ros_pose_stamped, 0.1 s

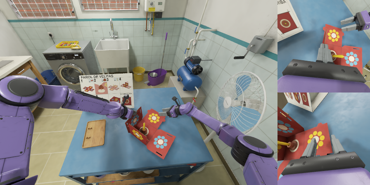R 665 -126 839, 30 72 -63, 82 -53 -21, 50. L 576 79 923, 51 -45 -74, -54 -83 13, 1. Base. Camera 133 8 1518, 74 7 -67, 9 -100 0
right_pose: {position: {x: 0.6651, y: -0.1257, z: 0.8393}, orientation: {x: -0.811, y: -0.394, z: -0.325, w: 0.285}}
right_gripper: {position: 0.0500}
left_pose: {position: {x: 0.5765, y: 0.0789, z: 0.9229}, orientation: {x: 0.900, y: -0.240, z: 0.325, w: 0.161}}
left_gripper: {position: 0.0006}
base: {forward: 0.0000, left: 0.0000, turn_left: 0.000}

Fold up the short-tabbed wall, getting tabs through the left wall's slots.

right_pose: {position: {x: 0.6641, y: -0.1248, z: 0.8341}, orientation: {x: -0.811, y: -0.394, z: -0.325, w: 0.285}}
left_pose: {position: {x: 0.5762, y: 0.0789, z: 0.9231}, orientation: {x: 0.900, y: -0.241, z: 0.326, w: 0.161}}
left_gripper: {position: 0.0000}
